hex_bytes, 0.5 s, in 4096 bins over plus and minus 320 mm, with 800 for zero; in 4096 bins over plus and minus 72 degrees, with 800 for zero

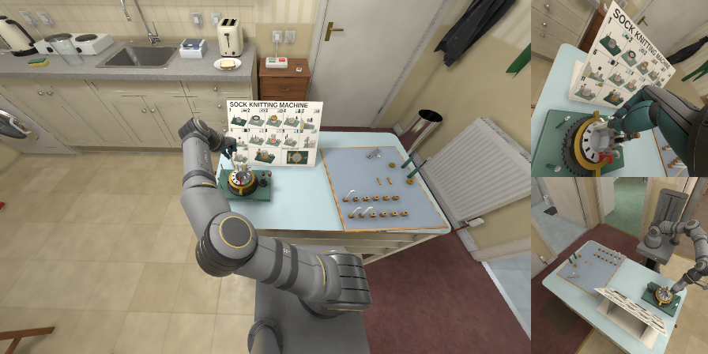R -135 506 466, 0 100 0, 61 0 79, 0, tips 14 32 105, 14 43 105, 6 38 53. Base. Camera 697, 0 81 59, 100 0 0

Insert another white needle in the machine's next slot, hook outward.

802803813800800800FF8800800800800800800800800800800800800
